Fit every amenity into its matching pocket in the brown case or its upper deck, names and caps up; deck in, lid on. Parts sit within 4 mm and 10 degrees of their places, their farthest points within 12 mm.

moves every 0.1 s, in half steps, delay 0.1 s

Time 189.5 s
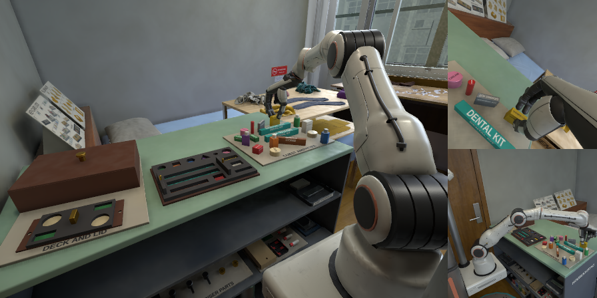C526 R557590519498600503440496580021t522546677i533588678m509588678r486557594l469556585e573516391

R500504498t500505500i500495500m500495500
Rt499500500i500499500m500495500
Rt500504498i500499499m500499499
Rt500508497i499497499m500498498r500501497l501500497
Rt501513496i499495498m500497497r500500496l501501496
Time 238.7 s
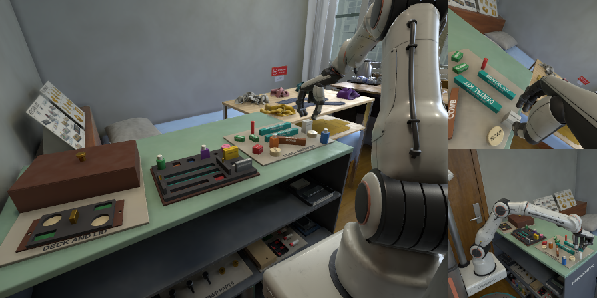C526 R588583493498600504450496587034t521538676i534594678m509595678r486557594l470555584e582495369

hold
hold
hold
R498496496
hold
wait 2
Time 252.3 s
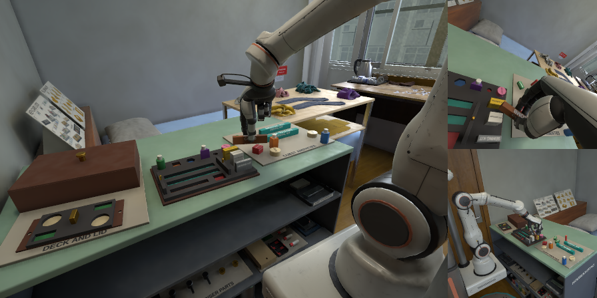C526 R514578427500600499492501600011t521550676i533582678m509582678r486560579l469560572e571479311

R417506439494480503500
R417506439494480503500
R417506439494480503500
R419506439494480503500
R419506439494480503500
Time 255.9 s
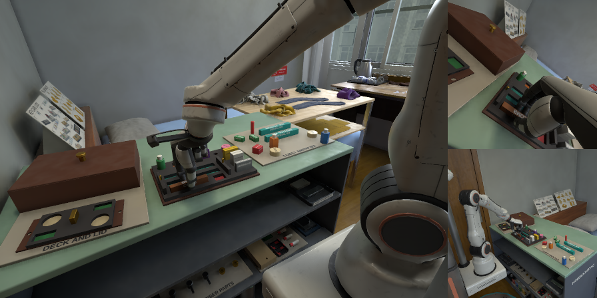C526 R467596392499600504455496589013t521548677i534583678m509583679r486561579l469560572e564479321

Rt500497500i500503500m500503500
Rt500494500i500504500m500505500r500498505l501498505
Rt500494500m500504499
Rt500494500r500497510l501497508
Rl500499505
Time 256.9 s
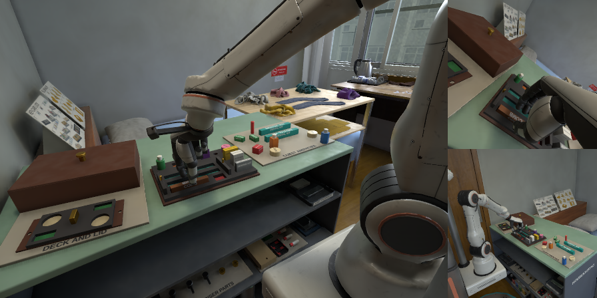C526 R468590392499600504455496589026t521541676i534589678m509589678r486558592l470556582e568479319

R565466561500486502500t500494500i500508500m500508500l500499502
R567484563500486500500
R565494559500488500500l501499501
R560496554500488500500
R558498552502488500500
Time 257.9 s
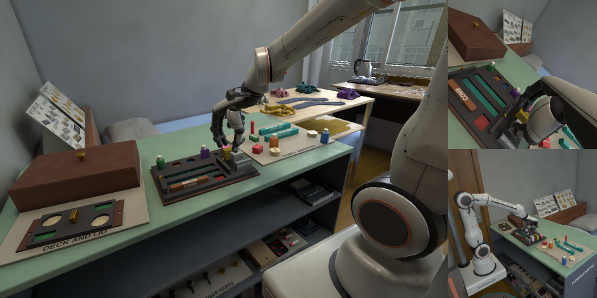C526 R499582422497600503435496576038t521537676i534597678m509597678r486557594l470555585e569479314

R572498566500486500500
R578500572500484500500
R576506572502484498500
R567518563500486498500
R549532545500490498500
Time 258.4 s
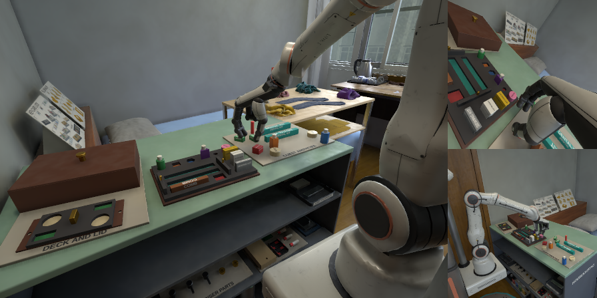C526 R519582441497600503425496566039t521537676i534597678m509597678r486557594l470555585e565479327

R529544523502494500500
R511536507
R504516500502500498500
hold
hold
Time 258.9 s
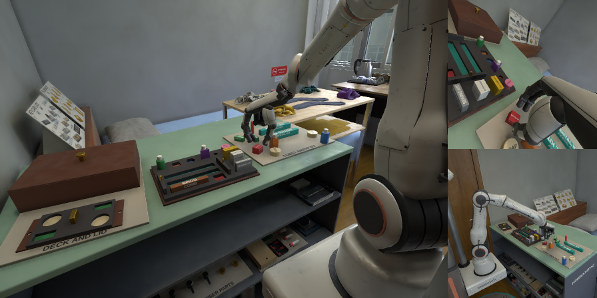C526 R526590448498600503422496562039t521537676i534597678m509597678r486557594l470555585e565481338

hold
hold
R510498515
R519498528500498500500
R517500524
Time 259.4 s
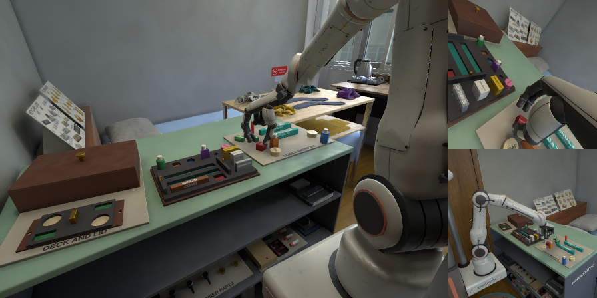C526 R527590448498600504422496562039t521537676i534597678m509597678r486557594l470555585e565481338

hold
hold
hold
hold
hold
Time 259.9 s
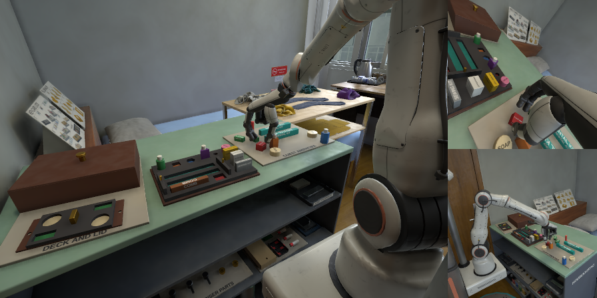C526 R529590452498600503421496561039t521537676i534597678m509597678r486557594l470555585e565482341

R500498498
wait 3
R507512505
R511524513500498502500t500503500i500496500m500498500
R509530509t500505500i500494500m500495500
R504524502i500494500
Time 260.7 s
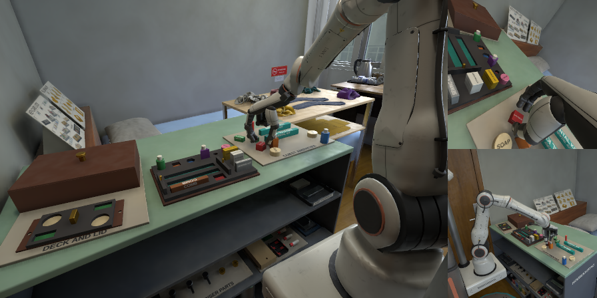C526 R530594453497600503421496561036t521538676i534595678m509596678r486557594l470555585e565482344

R502516498t500504500i500494500m500495500
R500506500t500503500i500494500m500495500
R500502498t500499500i500498499m500495500
Rt500501500i500498499m499500500
Rt501507498i499497499m500499499r500501498l500500499
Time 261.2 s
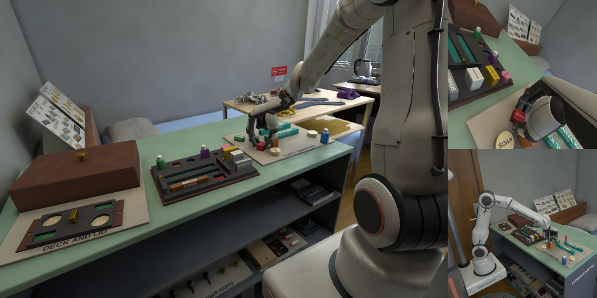C526 R530597453497600503421496561027t521540677i534588678m509589678r486557594l470555585e565483346

Rt501512497i499495499m500498498r500500496l501500496
Rt501512497i499494499m500496498r500500496
Rr500500496l501501496
Rm499495499r500500496l501501496
Ri499494498r500500496
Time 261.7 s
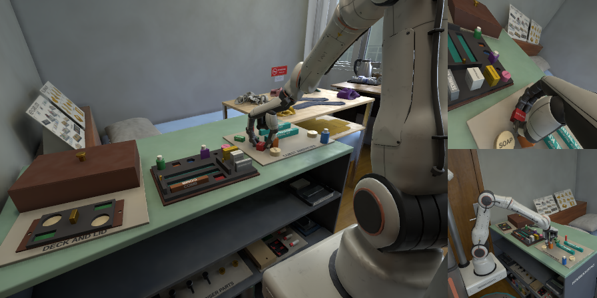C526 R530597453497600503421496561025t521542676i534588678m509590677r486557589l470556580e565483346

R500494500r500501496l500501497
R500472500m500496498r500501496l500501497
R497446494500502500500
R483432478498506500500r499501496l500501497
R467432457496512498500
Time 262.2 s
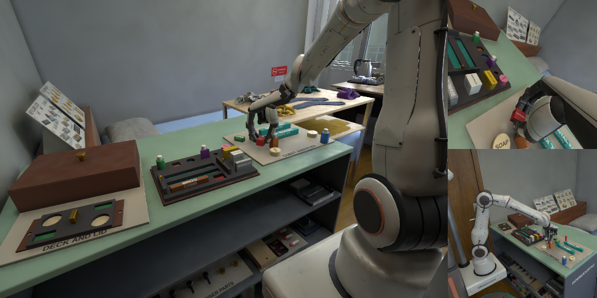C526 R529590453497600503421496562025t521542676i534588678m509589677r487558583l470557575e566482343

R453448439496518498500
R444466428494520499500r500502498l500501498
R437484421494522499500
R437490421494522499500
R437494421494522501500r499502499
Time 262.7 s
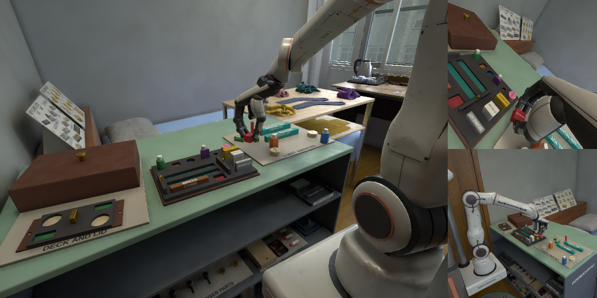C526 R515580434498600499434500575025t521542676i534588678m509589677r486560580l469559572e566479323

R441494424494522501500
R441496424494522501500
R441498426494522503500
R442506428492522503500
R442516428492522503500
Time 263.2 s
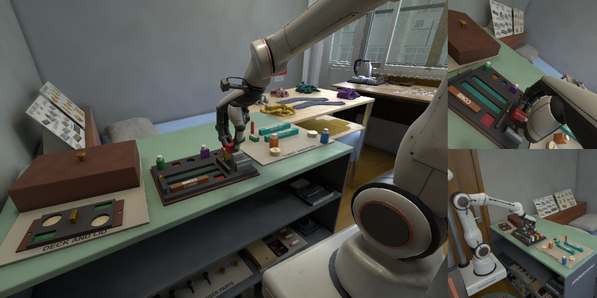C526 R498579414497600495450502587025t521542676i534588678m509589677r485561579l469559572e573480309

R453532441494518503500
R469548459496512502500
R485552477496506500500
R495546492
R500530500
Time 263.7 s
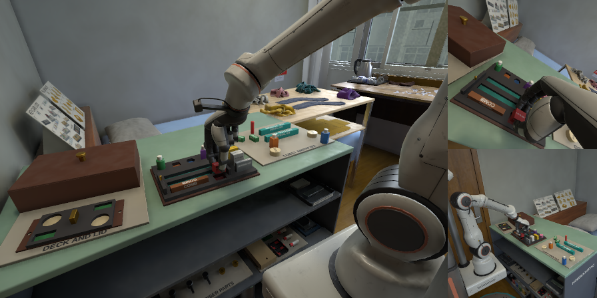C526 R489590402496600492461506592025t521542676i534588678m509589677r485561579l469559572e574480311

hold
hold
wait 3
R502500502
hold
hold
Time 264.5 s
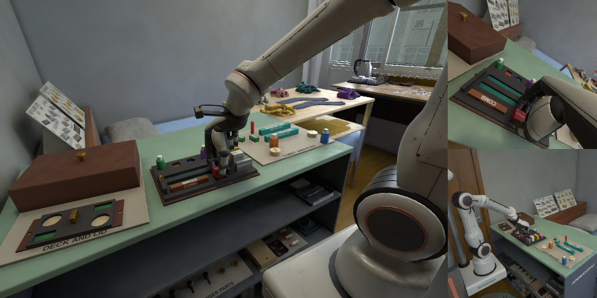C526 R489592402495600492461506592025t521542676i534588678m509589677r485561579l469559572e573479313

R502502502498502502500
R502506502498502504500
R504508502
R502506502
R502502504
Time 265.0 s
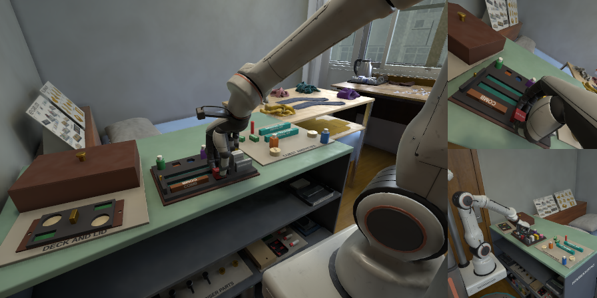C526 R489594402493599491462506592025t521542676i534588678m509589677r485561579l469559572e572479313

R503500506
R502502502504500498500
R502504496510500497500
R501506492514500496500
R499504494514500496500
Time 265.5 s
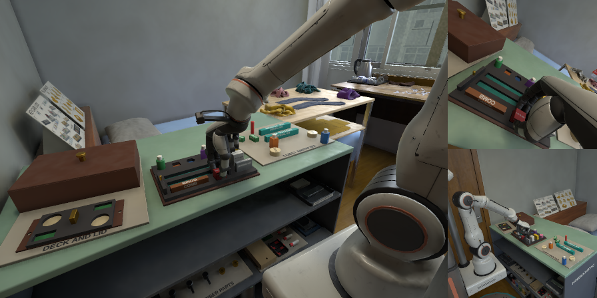C526 R489595403495600496462502592025t521542676i534588678m509589677r485561579l469559572e572479313

R497504494512500497500
R500504496508498497500
R502502498504498500500
hold
hold
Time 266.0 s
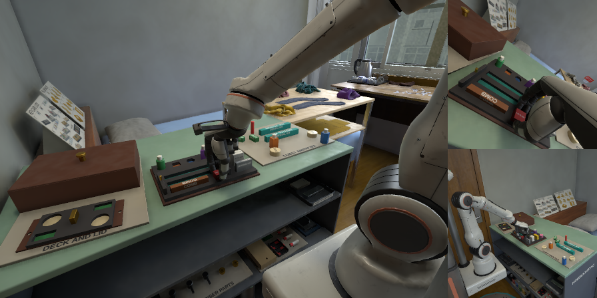C526 R489596402497600503461496592025t521542676i534588678m509589677r485561579l469559572e574479313

hold
R500500500t501506499i500497499m500498499
R500502500t500501500i500499500m500499500
Rt500499500i500501500m500501500
Rt500499500i500502500m500502500
R502498500t500498500i500503500m500503500
Rt500497500i500503500m500503500
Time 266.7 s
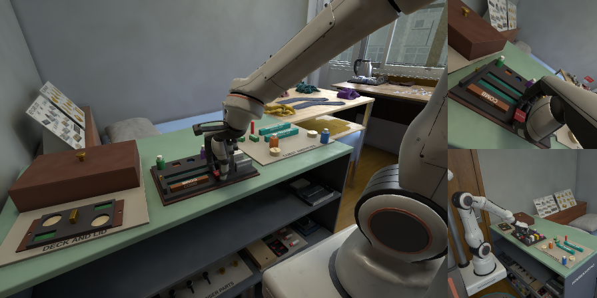C526 R489596402497600503461496592029t520540676i534589678m509591677r485561579l469559572e573479313

Rt500497500i500503500m500503500
Ri500505500m500503500r500498506l501498505
R502494500t501500500r500498505l500498504
R502472500t501500500r500497510l501497508
R504448504r500499506l501499504
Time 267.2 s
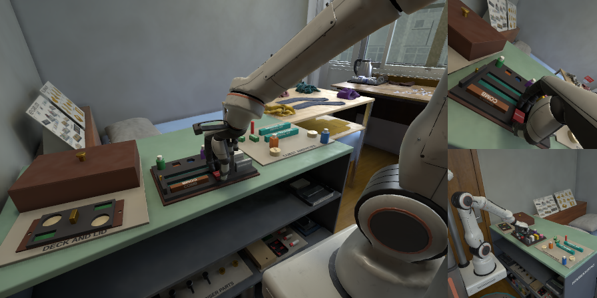C526 R489595402497600503461496592036t521537676i534595678m509595678r486559584l469557576e574479313

R518432518r500500505
R536436534500500498500i500499500r500499505l501500505
R554452552t500504500i499497500m500499500r500499504l501499504
R566476565500502498500t500501500i500499500r500499504l501499504
R573490572t500503500i500498500r500500501l500500501
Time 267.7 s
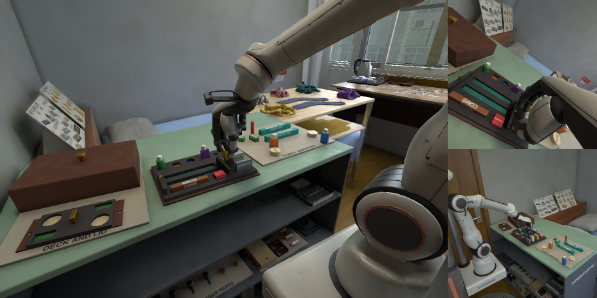C526 R498581411497600503461496592034t521539676i534594678m509595678r486557593l470555583e578481306

R575496572t500499500i500501500l500500501
R576500572
R575500572i500501500
R574500570502502498500
R575500572
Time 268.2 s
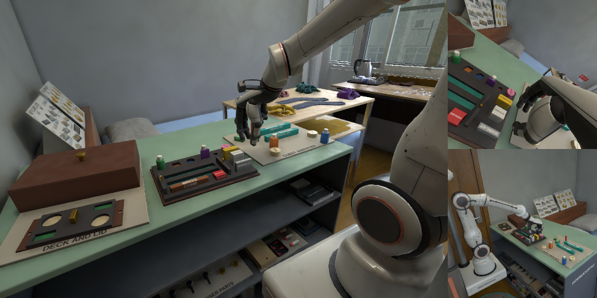C526 R517580430497600503462496592034t521539676i534595678m509595678r486557594l469555585e571479309

R576500572
R574500568
R570500565504502498500
R561502558
R547508545
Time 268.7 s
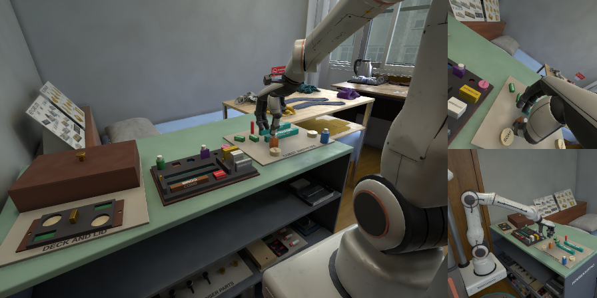C526 R537580449498600504463496593034t521539676i534595678m509595678r486557594l469555585e566479322

R534512532
R520510518
hold
hold
hold
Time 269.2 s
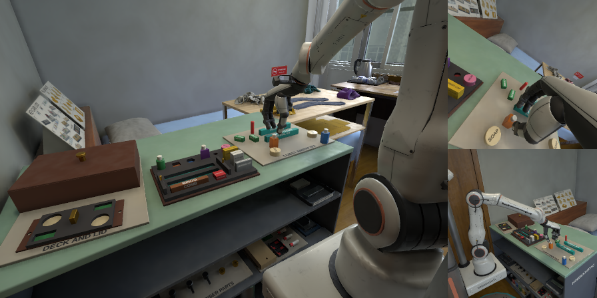C526 R543582456499600504463496593034t521539676i534595678m509595678r486557594l469555585e566479329

hold
hold
R500498498
R498498496
hold
hold
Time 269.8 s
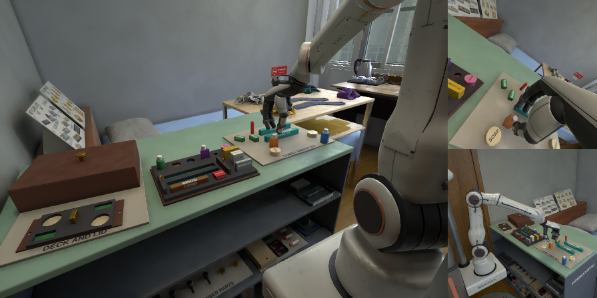C526 R543582455499600505463495593034t521539676i534595678m509595678r486557594l469555585e566479329

hold
R502514498498498500500
R502528498
R502536500500498500500
R502536500t500502500i500497500m500498500
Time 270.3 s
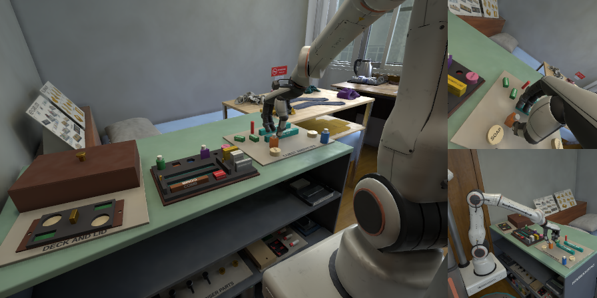C526 R543586455499600504462496592034t521539676i534595678m509595678r486557594l469555585e566480330

R502532498t500504500i500494500m500496500
R502524498t500504500m500496500
R500514498t500504500i500494500m500496500
R500506498t500504500i500494500m500496500
Ri500494500m500496500
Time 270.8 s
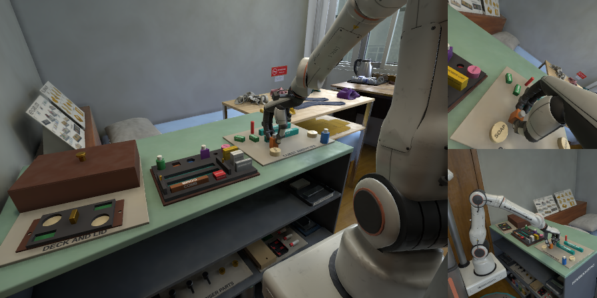C526 R543592455499600504462496592024t521543677i534588678m509590678r486557594l469555585e566480334

Rt500499500i500499499m500496500
R500500500t501503499i499497499m500499500
Rt501509498i499496499m500499499r500501497l501501497
Rt501513496i499494498m500498498r500500496l501501496
Rt501512497m500497498r500500496
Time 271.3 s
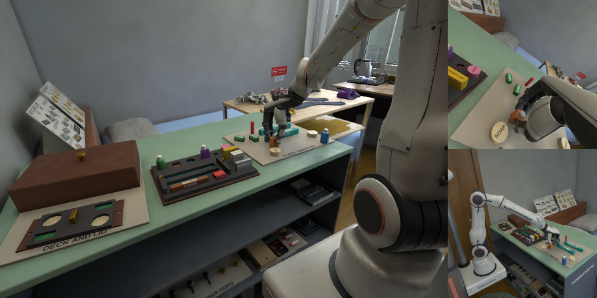C526 R543593455499600504462496592022t521543677i534586679m509588678r486558592l470556583e566480334

Rt502512497i499493498m500495498r500500496l501501496
Rr500500496
R500494498r500501496l501501497
R500472498r500501496l500501497
R496448498
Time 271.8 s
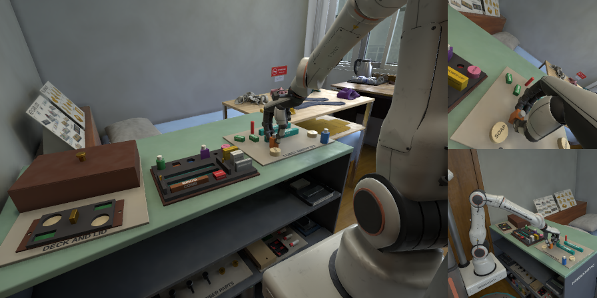C526 R543592455499600504462496592021t521544676i534586678m509588677r486558586l470557578e566480334

R479432492498500500500r500501496l500501497
R456430485
R431444480496500500500r499501496l500501497
R413464474494500501500
R404482471494500501500
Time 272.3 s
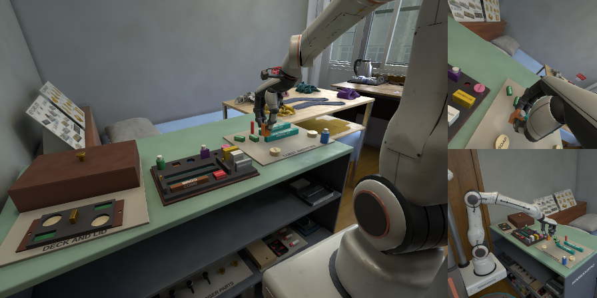C526 R531576451499600502462498592021t521544676i534586678m509588677r486559581l469559573e566479326

R404490471496500502500r500502499
R404494471496500504500
R404496471494500503500
R402498469494500503500
R404498469494500505500
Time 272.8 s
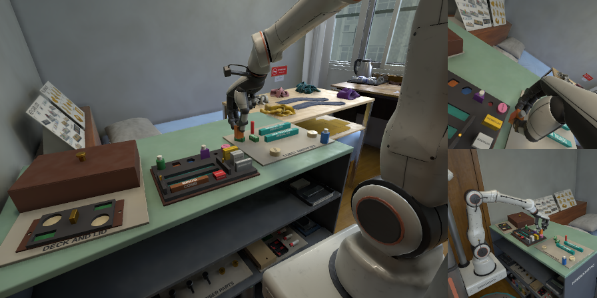C526 R505574443498600497462502593021t521544676i534586678m509588677r486561580l469559572e564479326

R404496471494500505500
R406496470
R404496471496500502500
R404496469494500503500
R404498471494500505500
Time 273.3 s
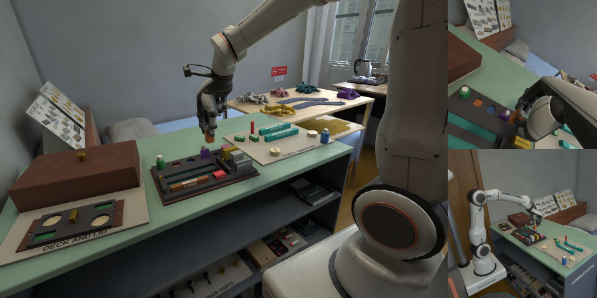C526 R479574435496600493462505593021t521544676i534586678m509588677r486561580l469559572e559480331

R406502470494500505500
R410512472
R416526473496500502500
R439542479496500502500
R464550488
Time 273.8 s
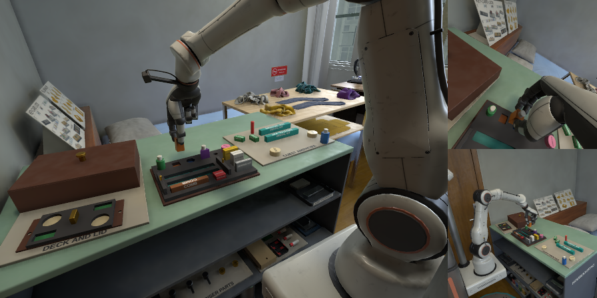C526 R454578427495599489463509592021t521544676i534586678m509588677r486561580l469559572e548483337

R485548494
R498540496500500504500
R504522500
Rt503511498
hold
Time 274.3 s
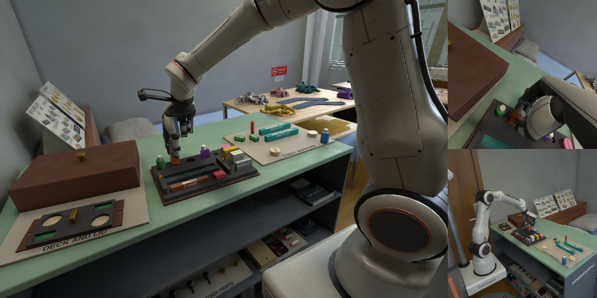C526 R450588426494599488462509592021t521544676i534586678m509588677r486561580l469559572e543485341

hold
hold
hold
R504498500
R506496499
hold
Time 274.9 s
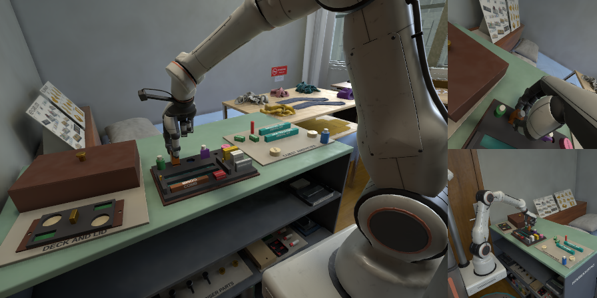C526 R450588426494599488462508592021t522544677i534586679m509587677r486561580l469559572e543485341

hold
hold
R502504502496500502500
R504508504492500503500
R504506504
R502504502498500502500
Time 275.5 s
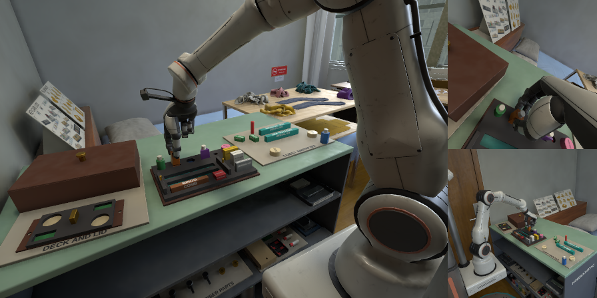C526 R451589427493599486462511592021t522544677i534586679m509587677r486561580l469559572e543485342

R504502504
R507500505502500500500
R504500500508500497500
R499502492514500496500
R499504490515500494500
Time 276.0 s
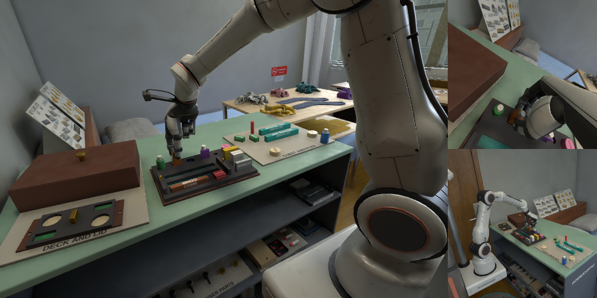C526 R451590428493599487462509592021t522544677i534586679m509588677r486561580l469559572e543485342

R499504490515500494500
R499506490514500496500
R499506490510500497500
R501504494506500497500
hold
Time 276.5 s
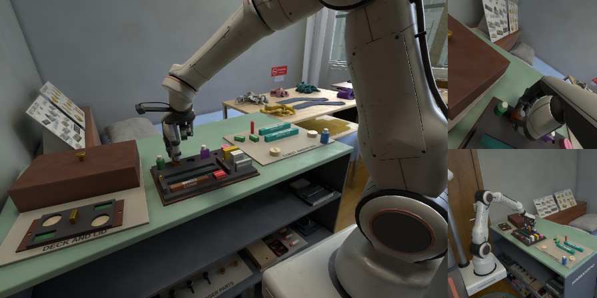C526 R450592426497600499463499593021t522544677i534586679m509587677r486561580l469559572e542484339

R502498500
hold
Rt501509497i499494498m499497499
Rt500503500i500498500m500499500
Rt500499500i500501500m500501500
